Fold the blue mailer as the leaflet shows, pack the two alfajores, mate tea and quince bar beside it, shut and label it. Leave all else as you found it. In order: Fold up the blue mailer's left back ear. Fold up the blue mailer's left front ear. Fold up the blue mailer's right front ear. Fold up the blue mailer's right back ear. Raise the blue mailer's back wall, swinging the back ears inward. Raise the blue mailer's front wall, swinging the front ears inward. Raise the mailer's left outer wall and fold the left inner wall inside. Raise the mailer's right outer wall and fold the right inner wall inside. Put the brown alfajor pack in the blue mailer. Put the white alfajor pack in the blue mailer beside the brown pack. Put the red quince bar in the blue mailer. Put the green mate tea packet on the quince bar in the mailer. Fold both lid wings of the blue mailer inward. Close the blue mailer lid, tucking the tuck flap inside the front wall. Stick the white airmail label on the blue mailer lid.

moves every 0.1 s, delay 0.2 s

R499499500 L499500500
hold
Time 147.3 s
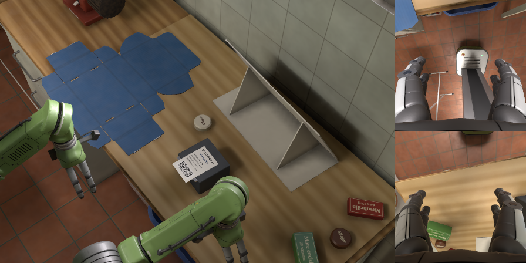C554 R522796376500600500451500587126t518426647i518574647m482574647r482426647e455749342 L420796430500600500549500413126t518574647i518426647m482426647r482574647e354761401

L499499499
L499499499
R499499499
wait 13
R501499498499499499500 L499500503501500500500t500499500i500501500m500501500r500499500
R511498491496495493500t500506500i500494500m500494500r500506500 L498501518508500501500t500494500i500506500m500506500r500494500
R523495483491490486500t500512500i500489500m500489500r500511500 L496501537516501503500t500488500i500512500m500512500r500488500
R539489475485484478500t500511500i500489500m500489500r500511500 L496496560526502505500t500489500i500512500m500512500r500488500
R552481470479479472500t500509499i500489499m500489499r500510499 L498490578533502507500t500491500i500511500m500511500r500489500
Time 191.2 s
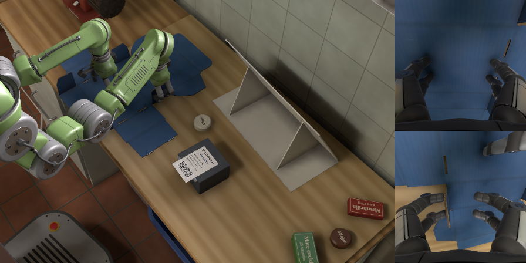C554 R466813523487598516439480576047t519468631i518531631m482531631r482468631e432762451 L428819529501600501438500578112t518564646i518436646m482436646r482564646e361765491

R487520519 Lt500497501
R489523515 Lt500497501r500495502
R494517509 Lt500497501i500505502
Lt500497501
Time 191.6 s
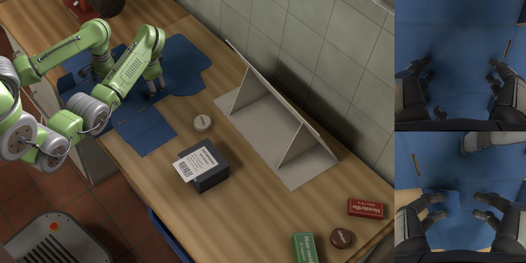C554 R461818530487598515439480576046t519469630i518531631m482531631r482469631e430762455 L428819529501600501438500578112t518564646i518436646m482436646r482564647e361765491

Lt500497502
Rt500500501 L498518499499499501500
hold
Rt500499501e499509498
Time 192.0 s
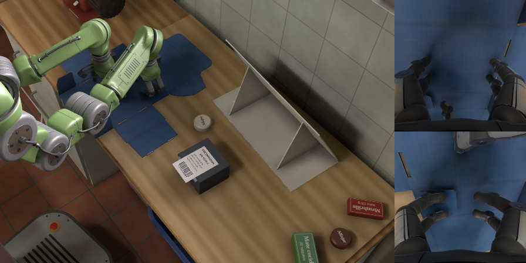C554 R460820532487598516439480576046t519469630i518531631m482531631r482469630e430762456 L428819528500600501438500578112t518564647i518436647m482436646r482564647e362764491

Rr500499502
Lt500497500
R500503500t500497502i500502501m500502501r500497503
R502495497t499492509i500508509m500508509r500490512 Lr500495501
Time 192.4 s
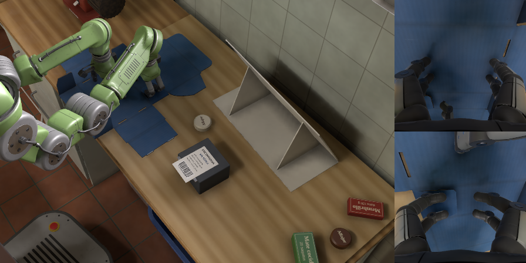C554 R460820532487598516439480576046t519469630i518531631m482531631r482469630e430763456 L428819529500600501438500578112t518564648i518436647m482436646r482564647e362764491

R506487494t499485515i500510514m500510514r500486518
R509482491t500487514r500485516 Li500505502
R510483490t500493508i500507508m500507508r500487510
R511488487500500501500r500493504
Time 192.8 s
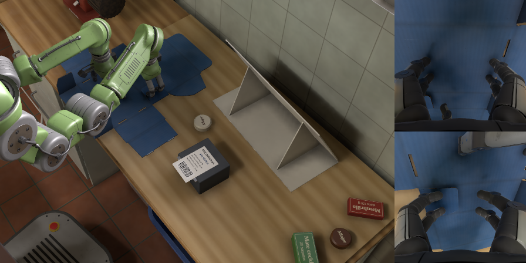C554 R461816530487598516439480576067t518458642i518540642m482540641r482458644e430763455 L428819529500600501438500578112t518563647i518435646m482436646r482563647e362764491

R513493483501500501500 Lt500498500r500496501
R514496481501500502500t500484499r500496497
R515497481t500490499r500498497
R515497482501500501500t500499499r500500497 Lt499499500i500506502
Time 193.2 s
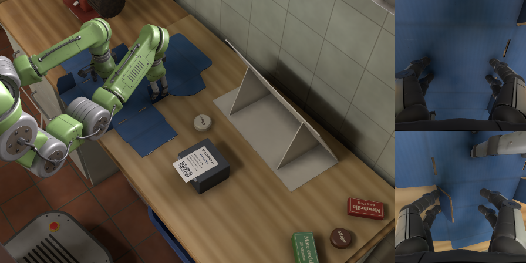C554 R466811522486597517439477576079t518451647i518545647m482545647r482448650e432763450 L428819529501600501438500578112t518563647i518435647m482436646r482564646e362764491

R514497482501500501500t500510499r500506498
R509499489t500510500i500494500m500493500r500503500
Rt500522498i500472495m500472495r500525498 Lt500498501
R501501501t500501500i500501500m500501500r500501500 Lt500498501
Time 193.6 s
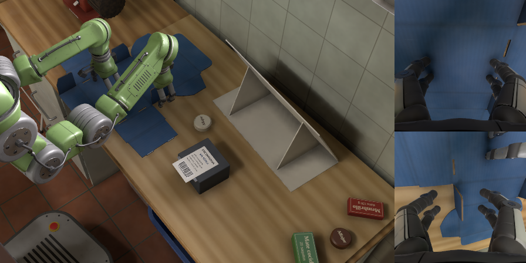C554 R471809515485597519439476576079t518451646i518545647m482545647r482450647e433763446 L428819529501600500438500578112t518564646i518436647m482436646r482564646e362765491

Rt500503500i500499500m500499500r500508499
Rt500491501i500516502m500516502r500492500 Lr500495502
Ri500509500m500509500
hold
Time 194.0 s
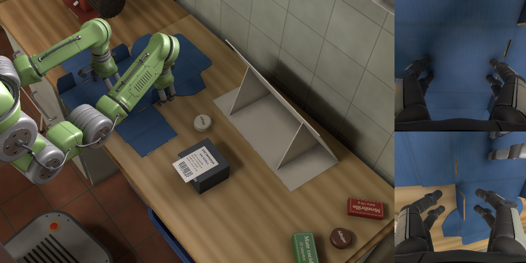C554 R471809515485597519439476576063t518459646i518537647m482537646r482459647e433763445 L428819529501600500438500578112t518564646i518436647m482436646r482564646e362764491

Lt500498501r500495502
hold
R500502501
hold
hold
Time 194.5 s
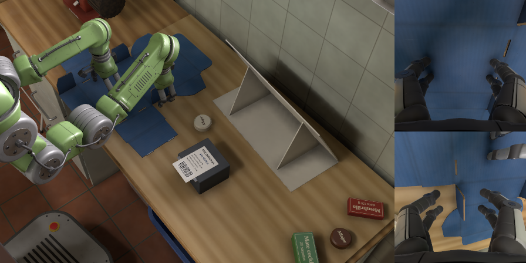C554 R471809515485597519439476576075t518454647i518546647m482545646r482455647e433763445 L428819529501600501438500578112t518564647i518436647m482436646r482564647e362764491

hold
Rm500484500r500516500
Rm500488502r500513502
Rm500481498r500519498
Rm500481496r500519496
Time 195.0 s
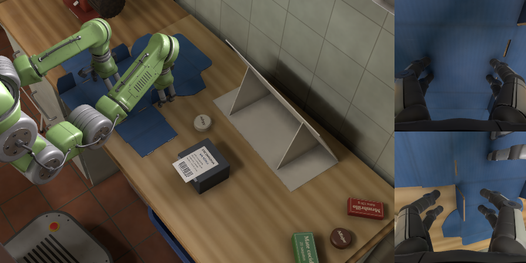C554 R471809515485597519439476576076t518454647i518546647m482543647r482457647e433763445 L428819529501600501438500578112t518564647i518436647m482436646r482564647e362764491

Rm500481496r500519496
Rm500482494r500518494
Rm500483493r500517493
Rm500483492r500517492
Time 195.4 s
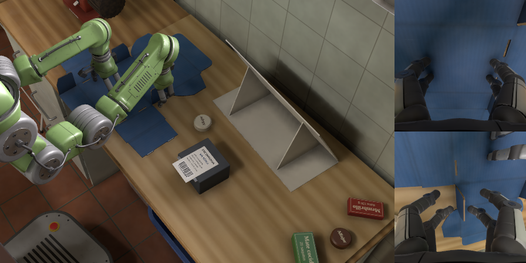C554 R471809515485597519439476576076t518454647i518546647m482520644r482481644e433763445 L428819529501600501438500578112t518564647i518436647m482436646r482564647e362764491

Rm500485493r500515492
Rm500485491r500516491 Lt501498500
Rm500485491 Li500505502
hold
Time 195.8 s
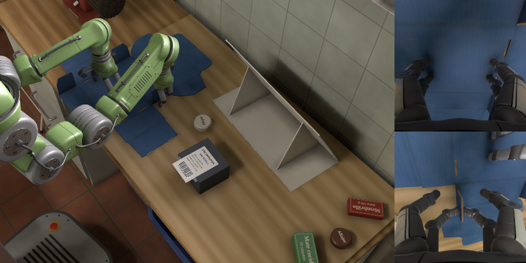C554 R471809515485597519439476576076t518454647i518546647m482507639r482493640e433763445 L428819529501600501438500578112t518564647i518436647m482436646r482564647e362764491

R500500501 Lr500494502
R494496497
R488493492
R485493489 Lt500499501
R483495488
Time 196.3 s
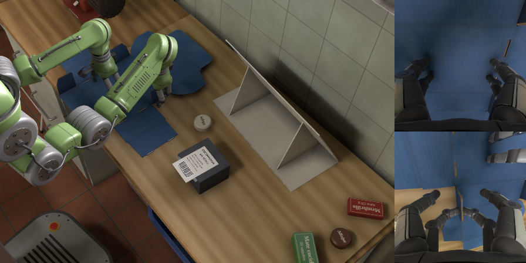C554 R469808514485597519439476576076t518454647i518546647m482507639r482493640e432763444 L428819529501600501438500578112t519564646i518436647m482436646r482564647e361765491

R482498487
R482500487
R482504487 Lt499499500
R483507488
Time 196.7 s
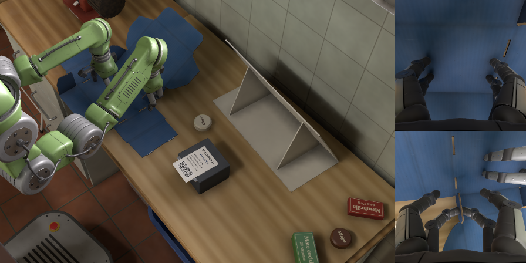C554 R462806508485597519439476576076t518454647i518546647m482507639r482493640e427765439 L428819529500600501438500578112t519564647i518436647m482436646r482564647e362764491

R484510488
R485513488
R486515490
R488517492
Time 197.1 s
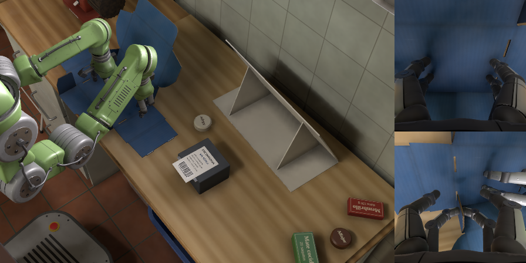C554 R456808503485597519439476576076t518454647i518546647m482507639r482493640e421768433 L428819529501600501438500578112t518564647i518436647m482436646r482564647e362764491

R492517494
R496515497
R498511499
hold
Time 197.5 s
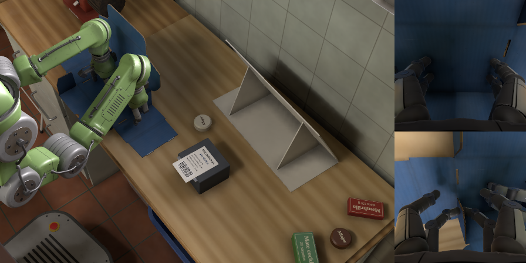C554 R451814499485597519439476576076t518454647i518546647m482508639r482494639e417772428 L428819529501600501438500578112t518564647i518436647m482436646r482564647e362765491

hold
L496507499t500497500i500505501m500504500r500494500
L495495499t500491500i500509500m500510500r500491500
L492481498t500488500i500512500m500513500r500488500
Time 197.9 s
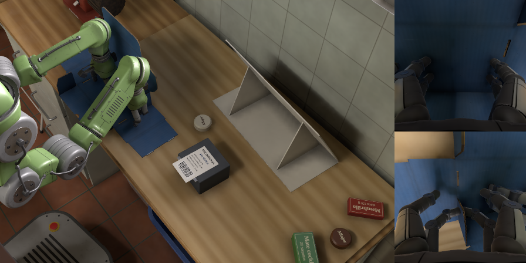C554 R451815499485597519439476576076t518454647i518546647m482508639r482494638e417772427 L428819528501600501438500578111t518564647i518436647m482436646r482564647e362765491

L489467497i500511500m500513501r500488500
L483464496501500499500t500494500i500511500m500506501r500489500
L477465497502500497500t500496500i500505500m500506500r500495500
L467470501504500492500t500495500i500504500r500496500
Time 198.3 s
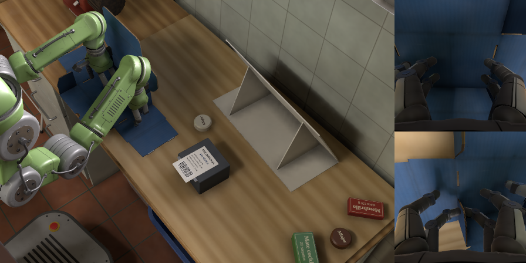C554 R452815500485597519439476576076t518454647i518546647m482509639r482494638e417772427 L423808528501600501437500578085t518551647i518450647m482451647r482549647e357761489

L458476505507500487500t500499501i500510500m500510500r500489500
L455482506509500485500t500483499i500533495m500531495r500468495
L457488504511500484500t500499500i500500499m500499500r500501500
L464499498512500484500t500494499i500505499m500506499r500496499
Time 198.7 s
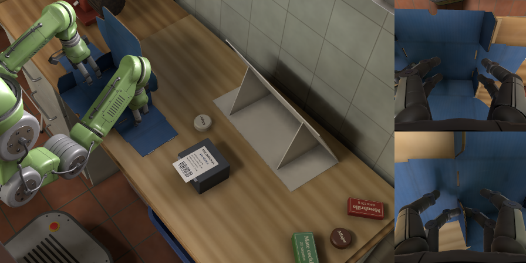C554 R451815500485597519439476576076t518454647i518546647m482509639r482494638e417772427 L410798529515598509438503578074t518548647i518458647m482458647r482541647e345762483

L469507493512501484500t500506500i500483502m500484502r500517502
L472511491513501483500
L474513492513500483500t500504500
L484519495511500487500
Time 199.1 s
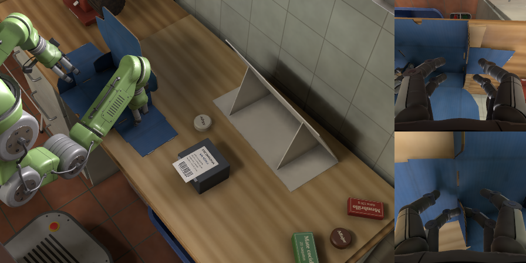C554 R451815500485597519439476576076t518454647i518546647m482509639r482494638e417772427 L395799528542587527440505579069t518544647i518459647m482459647r482541647e317773462

L495525498508500490500
R500505499 L500528500507500491500
L500526500506499492500
L500516500504499495500
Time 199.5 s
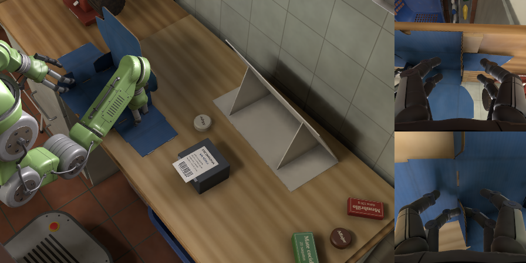C554 R451815500485597519439476576076t518454647i518546647m482509639r482494638e417772427 L391808527556574537441504580074t518545647i518455647m482455647r482545647e306776448

hold
hold
hold
hold
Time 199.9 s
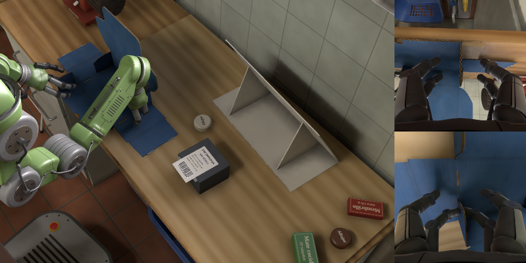C554 R451815500485597519439476576076t518454647i518546647m482509639r482494638e417772427 L391812527558570540440504580074t518545647i518455647m482455647r482545647e303776445

Lt500489500i500509499m500509499r500491499
Lt500478501i500515500m500515500r500485500
Lt500477501i500519498m500519498r500481498
Lt500478499i500519497m500519497r500481497
Lt500477496i500518495m500518495r500482495
Lt500480495i500518494m500518494r500482494
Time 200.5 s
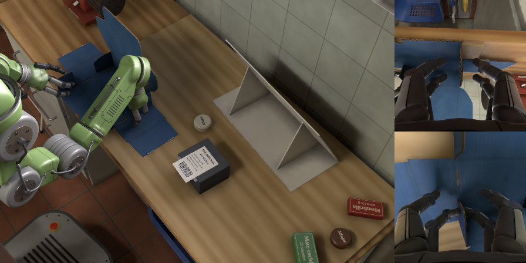C554 R451815500485597519439476576076t518454647i518546647m482509639r482494638e417772427 L391812527558570540440504580043t518526648i518468647m482468647r482532647e303776445

Lt500487497i500517493m500517493r500483493
Lt500490496i500516492m500516493r500484493
Lt500487495i500516491m500516491r500486494
L501500499t500484493i500516491m500516491r500487494
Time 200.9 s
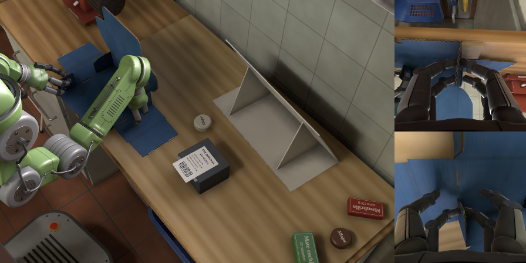C554 R451815500485597519439476576076t518454647i518546647m482509639r482494638e417772427 L391812527558571540440504580000t518505644i518489640m482488641r482510640e303776445

Lt501482492r500486493
Lt501481491
L502500500499500500500t500480489i500516491
Re500500500 L505498502495501505500t500479488r500488493e513513515
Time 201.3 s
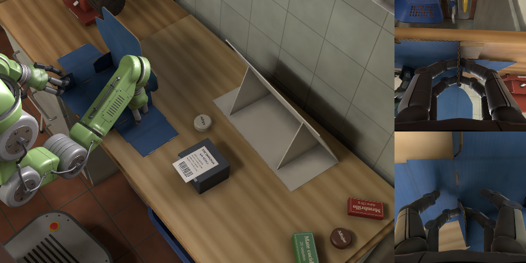C554 R451815500485597519439476576076t518454647i518546647m482508639r482494638e417772427 L391812527558571540440504580000t519504645i518490640m482491640r482505638e303776445

L508495505490501509500e525515528
L510494506487501512500
L511495507486502513500
L510495506486502512500
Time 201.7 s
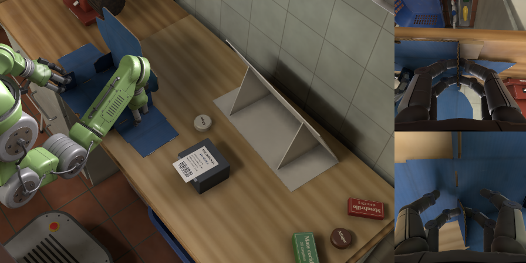C554 R451815500485597519439476576076t518454647i518546647m482508639r482494638e417772427 L392811528552579533440505580000t519503645i518490640m482491640r482504638e308780451

L510495506486501512500
L510496506486500513500
L510497506486500513500
L510498506486501513500
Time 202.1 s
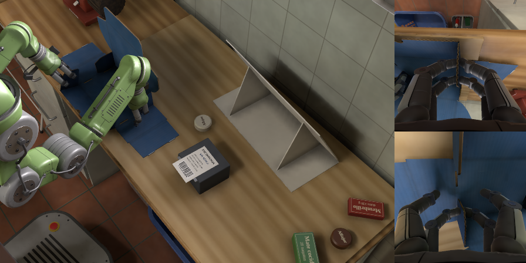C554 R452815500486597519439476576076t518454647i518546647m482508639r482494638e417772427 L395809531536592516441510580000t519503645i518489640m482491639r482504638e322779466

L510499505486501513500
L510500505486500512500
L510501506486500512500
L510502506486500513500
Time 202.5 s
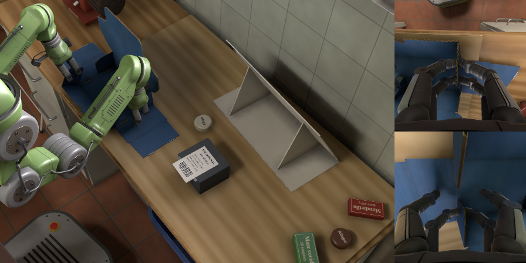C554 R452815500486597519440476576076t518454647i518546647m482509639r482494638e417772427 L399808534516599495439514578000t519503645i518489640m482491639r482504637e338769483

L511503506486499513500
L511505506486499512500
Re500502500 L511508506486499511500e529472531
L511511506489498507500e523480526
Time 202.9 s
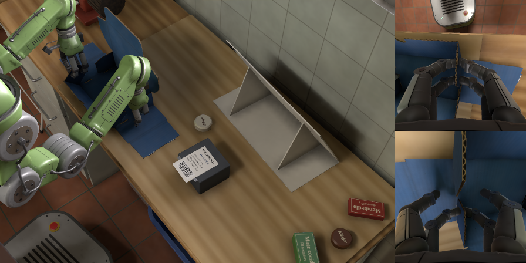C554 R452815500486597519440476576076t518454647i518546647m482509639r482494638e417772427 L402808537498597476436518575000t519502645i518489640m482491639r482504637e351757497

L511516506492498502500e516495519
L510520504495498499500e509506513
Re500502501 L508524502497498498500t498501499e504513507
L505525499t496504501
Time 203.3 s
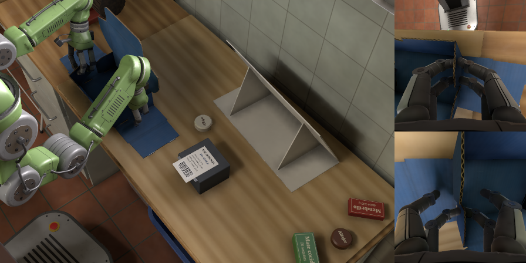C554 R452815500486597519439476576076t518454647i518546647m482509639r482494638e417772427 L405811540492593464435522572000t520499642i518486639m482490641r482503638e358751505

L502522496500498499500t495506502
L498516496t496503501
Lt498498500
Lt502493500
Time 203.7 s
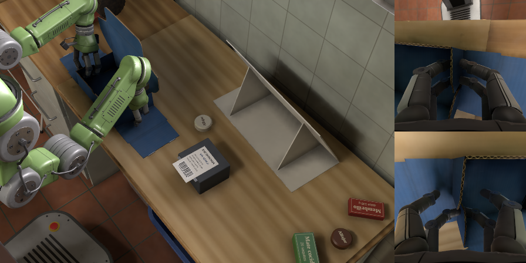C554 R452815499485597519440476576076t518454647i518546647m482509639r482494638e417772427 L409816541494592462434525571000t516505644i518489638m482491639r482505637e361753508

hold
hold
Rt500505500i500495500
Rt500524500i500485501
Rt500524500i500484500
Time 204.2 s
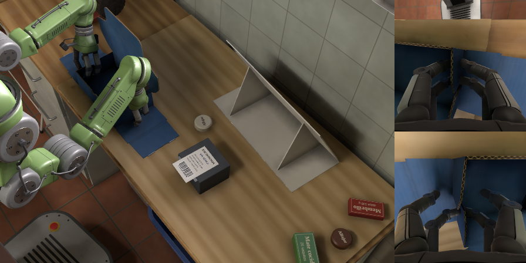C554 R452815499485597519439476576076t518454647i518546647m482509639r482494638e417772427 L409816541495593463433524571000t517505646i518489638m482491639r482505637e360754508

Rt500523499i500481497
Rt500522497i500481496 L495511497499500500500
Rt500521496i500482495
Rt501523494i500482494
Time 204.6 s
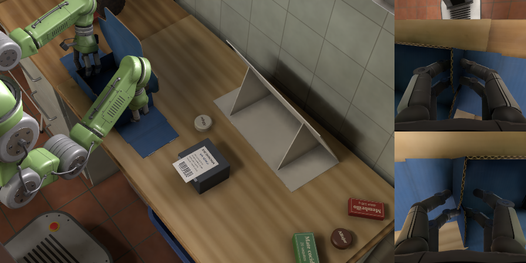C554 R452815499485597519439476576035t518479647i518530646m482509639r482494638e417772427 L409816541495593463434524571000t517505646i518489638m482491639r482505637e360754508

Rt501524490i500483492
Rt501524487i500484492
hold
Rt500501498
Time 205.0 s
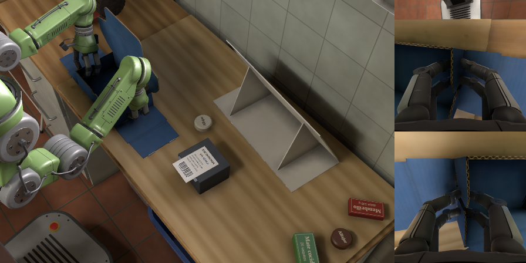C554 R452815499486597519439476576000t519498645i518513642m482509639r482494638e417772427 L409816541495593463434524571000t517505646i518489638m482491639r482505637e360754507

Rt499500497
Rt499499495 Lt500508500i500499500m500497500r500508504
Rt500503494i500487493 Lt500515499i500491499m500491499r500512502
Rt500508494 Lt501511496i500491499m500491499r500514504
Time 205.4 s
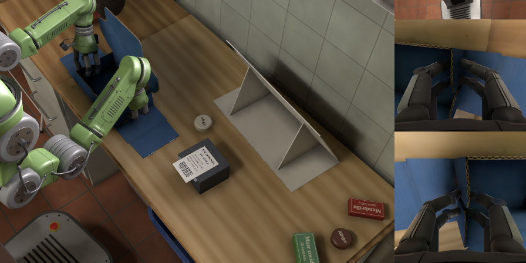C554 R452815499486597519439476576000t518495644i518511641m482509639r482494638e417772427 L409816541495593463433524571000t517505646i518489638m482490639r482505637e360754507

Rt500511495i500492496 Lt501517499i500490500m500489501r500513503
Lt501515502i500484504m500484504r500518505
Lt500511503i500486504m500485504r500518505
L499501500t500504502m500490503r500518505
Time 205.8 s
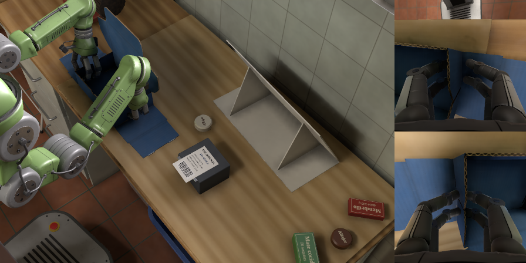C554 R452815500486597519439476576000t518494642i518509640m482509639r482494638e417772427 L408819540495592462433525570027t518523644i518480638m482480639r482515639e359756507

Li500496501r500518504
Lt500499500m500499500r500518503
Lr500518504
Lr500518503
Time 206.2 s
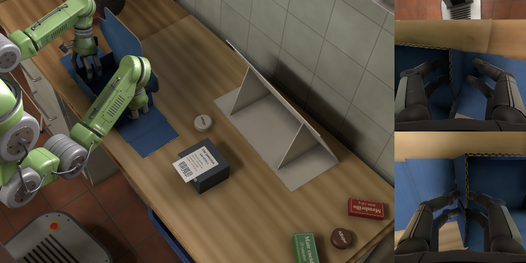C554 R452815500485597519439476576000t518495642i518510640m482509639r482494638e417772427 L408818540495593463434525571046t518530647i518468642m482468643r482521640e359756507

Lr500518503
hold
L498500500500500500500t501511497i500495496m500494496r500513497
R499508499 L497485499504500496500t501508491i500497493m500496493r500510494
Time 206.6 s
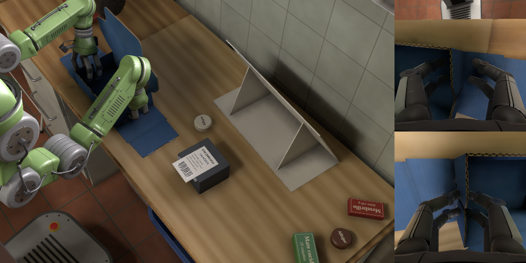C554 R452815500485597519439476576000t518495642i518510640m482509639r482494638e417772427 L408818540495593463434525571046t518529646i518468642m482468642r482524639e359756507

R499511499 L497468499508500491500t501501487r500506494
R498514498 L498458499511500488500t500495487i500502493m500501493r500499493
R498517498 L497460501510500488500t500499496i500504495m500504494r500498496
L494471512508500491500t500502501
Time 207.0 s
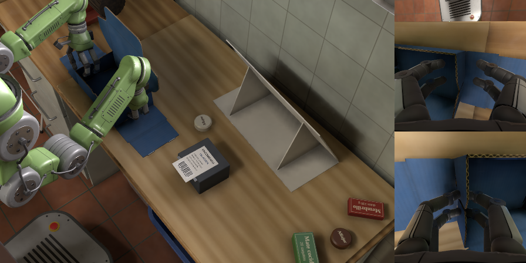C554 R452815500486597520439476576000t518495642i518510640m482509639r482495637e417772427 L407809540504596471436525573053t519534636i518465635m482465636r482533634e355755503

L491485524506500496500t500502501
L487500536504500499500t500499498
L484512542502500501500t500497497
L482522542t500498501i500503499m500503499r500496499
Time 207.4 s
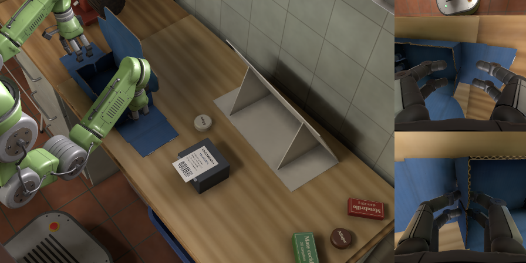C554 R452816500486597520439475576000t518496642i518511640m482510639r482496636e417773427 L403799549514597483439522576049t519534633i518469631m482469631r482531631e349754501

L482527539t500495501i500509497m500509497r500491497
L482530538t500499499i500500499m500501500r500499500
L484531535i500497501m500497501r500503501
L490528522t500501498
